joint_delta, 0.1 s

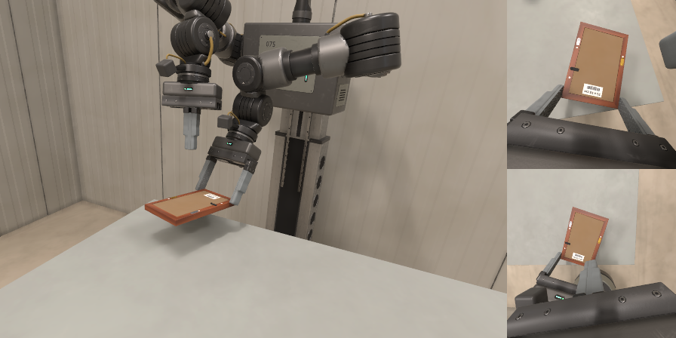R joints 109 -4 -114 72 -61 17 -31, 615 30 1001, 19 13 -97, 37 -93 -5, 0. L joints 91 12 -106 103 -73 -37 169, 587 83 897, 56 -2 -83, -16 -98 -8, 99. Torso joints 731. Camera 1044 426 1161, -82 -46 -34, -51 85 8

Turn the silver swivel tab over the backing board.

R466479485458509486512501 L503471482547496460486490
